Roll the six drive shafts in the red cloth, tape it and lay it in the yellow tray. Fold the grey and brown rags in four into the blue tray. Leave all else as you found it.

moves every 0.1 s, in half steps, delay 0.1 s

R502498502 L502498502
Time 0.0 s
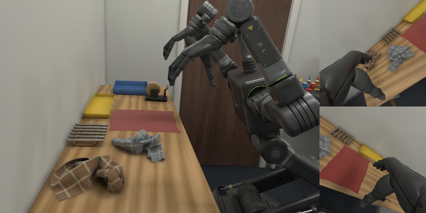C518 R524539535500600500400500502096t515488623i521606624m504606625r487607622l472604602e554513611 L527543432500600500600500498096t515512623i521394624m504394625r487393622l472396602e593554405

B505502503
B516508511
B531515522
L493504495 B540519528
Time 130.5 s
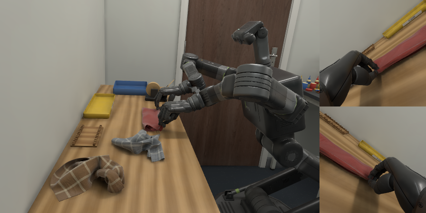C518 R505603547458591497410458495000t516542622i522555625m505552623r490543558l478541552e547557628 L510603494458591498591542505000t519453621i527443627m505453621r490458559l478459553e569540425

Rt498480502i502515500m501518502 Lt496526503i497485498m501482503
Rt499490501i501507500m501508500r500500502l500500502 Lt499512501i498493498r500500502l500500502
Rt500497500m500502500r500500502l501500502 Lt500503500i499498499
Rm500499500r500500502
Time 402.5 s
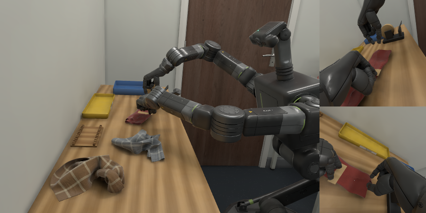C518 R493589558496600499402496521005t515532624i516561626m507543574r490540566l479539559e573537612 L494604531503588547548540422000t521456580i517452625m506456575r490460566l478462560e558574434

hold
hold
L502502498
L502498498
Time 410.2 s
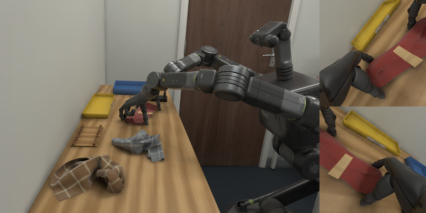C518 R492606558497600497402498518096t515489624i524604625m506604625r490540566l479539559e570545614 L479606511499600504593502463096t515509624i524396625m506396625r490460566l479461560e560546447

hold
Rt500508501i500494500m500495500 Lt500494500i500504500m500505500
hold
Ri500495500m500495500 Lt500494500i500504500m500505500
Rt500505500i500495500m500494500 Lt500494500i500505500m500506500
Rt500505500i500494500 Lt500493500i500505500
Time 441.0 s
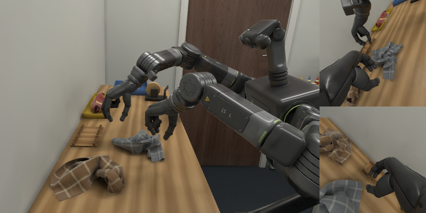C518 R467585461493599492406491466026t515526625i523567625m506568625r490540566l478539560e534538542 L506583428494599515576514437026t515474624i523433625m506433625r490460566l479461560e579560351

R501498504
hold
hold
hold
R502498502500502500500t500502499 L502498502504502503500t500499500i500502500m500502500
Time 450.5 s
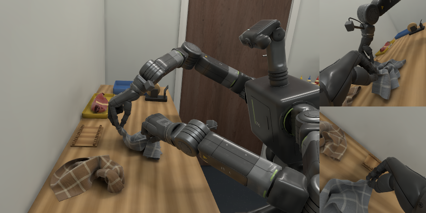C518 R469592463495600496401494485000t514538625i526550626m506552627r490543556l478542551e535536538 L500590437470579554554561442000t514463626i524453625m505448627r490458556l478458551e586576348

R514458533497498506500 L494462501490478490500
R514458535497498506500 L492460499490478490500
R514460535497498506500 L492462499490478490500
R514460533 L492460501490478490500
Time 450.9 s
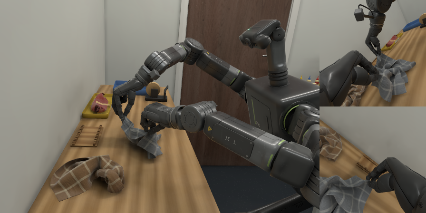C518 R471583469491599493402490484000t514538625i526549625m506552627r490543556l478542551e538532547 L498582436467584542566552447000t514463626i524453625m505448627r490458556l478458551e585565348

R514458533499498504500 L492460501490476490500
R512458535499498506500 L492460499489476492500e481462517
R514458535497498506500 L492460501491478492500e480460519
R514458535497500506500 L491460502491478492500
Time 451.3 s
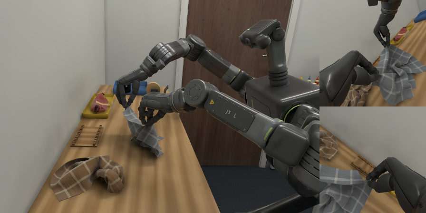C518 R473575476487599492402486483000t514538625i526549625m506551627r490543556l478542551e542529555 L496575435467589531578544455000t514463626i524453625m505448627r490458556l478458551e581557351

R516460533497500506500 L493462505492480490500
R516460533499498506500 L495460507493480493500
R518458534499498504500 L494458511495482493500
R519460532499498504500 L495458515497482493500
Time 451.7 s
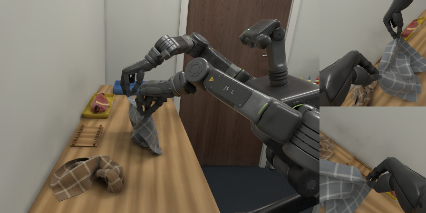C518 R476567482483598490403482483000t514538625i526549625m506551627r490543556l478542551e546527562 L494567435469593521586537465000t514463626i524453625m505448627r490458556l478458551e577550355

R519458532499498504500 L495458515497482493500
R521460532499498504500 L495458515497484493500
R521460532499498504500 L495458515497484493500
R521460530499498506500e526490527 L497460516499484494500e484460534
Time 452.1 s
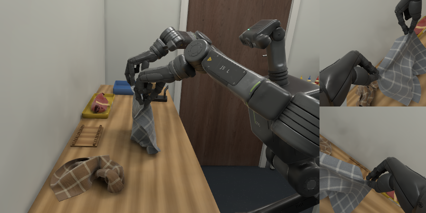C518 R479559489480597489404479481000t514538625i526549625m506551627r490543556l478542551e551525569 L492559438472595516592532476000t514463626i524453625m505449627r490458556l478458551e572543361

R519460530 L497460514499484494500
R517464528499500504500 L498464512497484495500
R512474521 L496472509497488495500
R507482516500498502500 L497482506498492498500
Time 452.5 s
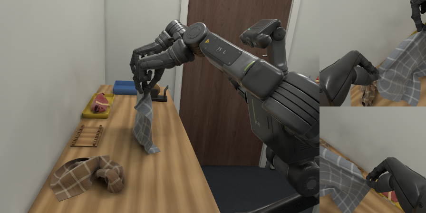C518 R483551495477597488405475481000t514538625i526549625m506551627r490543556l478542551e556524574 L492551440474596511595527487000t514463626i524453625m505449627r490458556l478458551e569535368

R504488509 L500490500
hold
L503496496
hold
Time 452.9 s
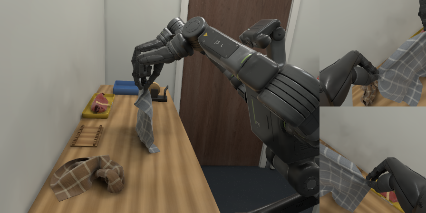C518 R484549497477596487405474480000t514538625i526549625m506551627r490543556l478542551e557524576 L491549441475596510596526490000t514463626i524453625m505449627r490458556l478458551e568533370

hold
hold
hold
hold
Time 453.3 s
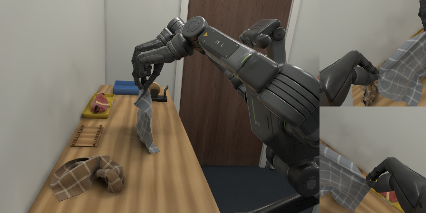C518 R484549497477596488405474480000t514538625i526549625m506551627r490543556l478542551e557524576 L491549441475596510596526490000t514463626i524453625m505449627r490458556l478458551e568533370

hold
hold
hold
hold
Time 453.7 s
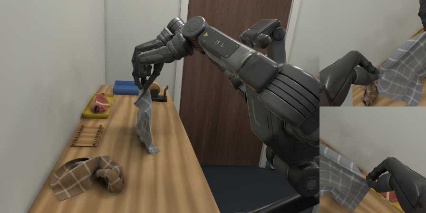C518 R484549497477596488405474480000t514538625i526549625m506551627r490543556l478542551e557524576 L491549441475596510596526490000t514463626i524453625m505449627r490458556l478458551e568533370

hold
hold
hold
R504496503500502500500 L500496498
R506492503 L500492500
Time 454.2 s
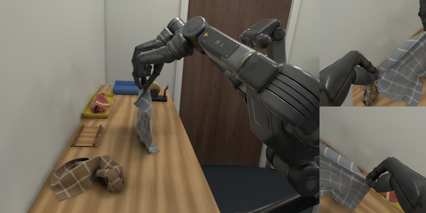C518 R484549497477596488405474480000t514538625i526549625m506551627r490543556l478542551e557524576 L491549441475596510596526490000t514463626i524452625m505449627r490458556l478458551e568533370

R510484502502504500500 L500484500500502502500
R512478502502506498500e498496491 L498478502500504502500
R514474501502508498500e494500491 L495474503499504504500
R516472501502508498500e498496491 L493472505497506504500
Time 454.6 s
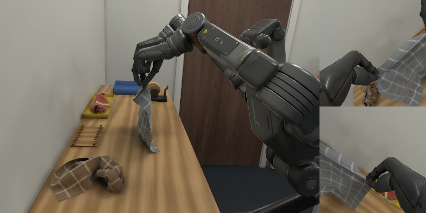C518 R486546497477597489405475483000t514538625i526549625m506551627r490543556l478542551e557523575 L490546442474596510596527488000t514463626i524453625m505449627r490458556l478458551e568532371

R522472502502510498500e504488491 L490470508497508506500
R526472501502512498500e500490490 L490474512499510504500
R530476501502514498500e494498489 L487478516499514504500
R532482502503514496500e492502490 L482482519499518506500
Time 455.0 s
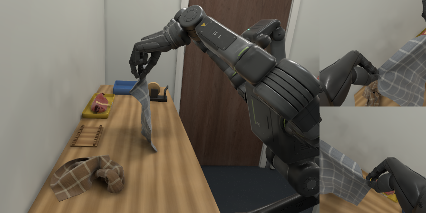C518 R490540497477597492403476490000t514538625i526549625m506551627r490543556l478542551e558521574 L488541444472595511594529482000t514463626i524453625m505449627r490458556l478458551e567531373

R536486501503514494500e492500488 L478486522499520506500
R538484501503516496500e498490487 L477486524499522506500
R540486501505516497500 L477486524499522506500
R542486502505516497500 L477486524499522506500
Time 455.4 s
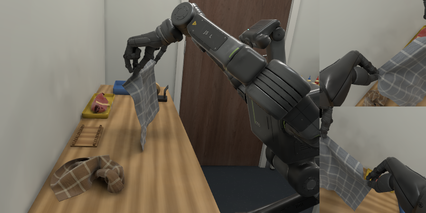C518 R497538498479598497402479501000t514538625i526549625m506551627r490543556l478542551e557520572 L482538449471595514589532468000t514463626i524453625m505449627r490458556l478458551e563532376

R540486501503516494500 L477488524499522504500
R538488501503516494500 L477488524499522504500
R534488502503516496500 L479488527499522506500
R533490500502516498500 L482490529501520504500
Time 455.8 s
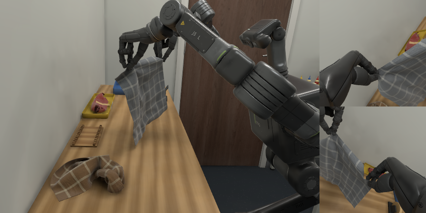C518 R505535499482598501402482511000t514538625i526549625m506551627r490543556l478542551e559516569 L477536454470594518582535454000t513463626i524453625m505449627r490458556l478458551e559534381

R527492499502516498500 L486494532501518504500
R523494496500514498500 L490496535502516502500
R519498495500514498500 L491496537502514502500
R519498495500514500500 L493496539502514502500e484502530
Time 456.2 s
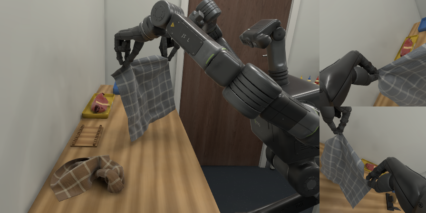C518 R510535498483598504404483522000t514538625i526549625m506551627r490543556l478542551e561513566 L474535461471593522574536444000t513463626i524453625m505449627r490458556l478458551e554536386

R517498495500514500500 L493498539502512502500e484500532
R517498495500514500500 L493498539502512502500e484506532
R517496495500514500500 L493498539502514502500e481508535
R517498495500514500500 L493500537502514502500
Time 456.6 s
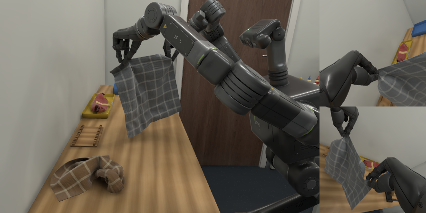C518 R513535497484598506407483532000t514538625i526549625m506551627r490543556l478542551e562510562 L472535470472592526568538438000t513463626i524453625m505449627r490458556l478458551e551536393

R518496493500514500500 L495496540504514503500
R520498493500514500500 L495498540504514503500
R517498495500514500500 L493498539502514502500
R517498495500512500500e507486483 L493498539502514502500
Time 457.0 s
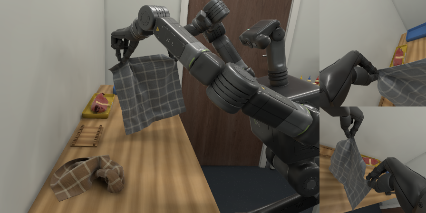C518 R516534496484598507411482541000t515538625i526549626m506551627r490543556l478542551e563508559 L470535478474592530561540432000t513462626i524453625m505449627r490458556l478458551e547538399

R517498495500512500500e513484482 L491498539502514502500
R520496493500514500500t502520492e516482481 L493498537502514502500
R517498495500512498500 L494500533502512502500
R515498495500510500500 L493496527502510502500
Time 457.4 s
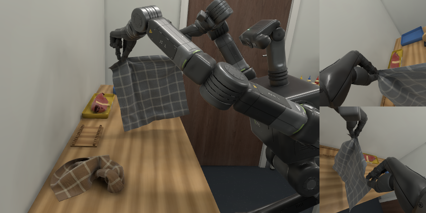C518 R519534495485598509415483550000t515538625i526551626m506551626r490543556l478542551e565505555 L468535486476591534553541426000t513462625i524453624m505449627r490458556l478458551e545539409

R511500498500506500500 L495498517
R509498498500504500500 L496498511500502500500
L497498504502502502500
hold
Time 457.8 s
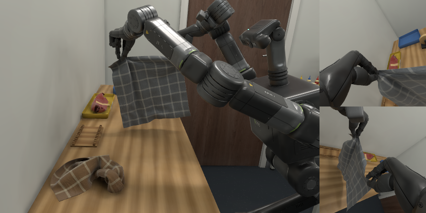C518 R521534495485598509418482554000t516538625i527553626m506550626r490543556l478542551e566504553 L467535490478591535550542424000t513462625i524453624m505449627r490458556l478458551e544539415

R506498499
L500498498500498500500
L500498498
hold
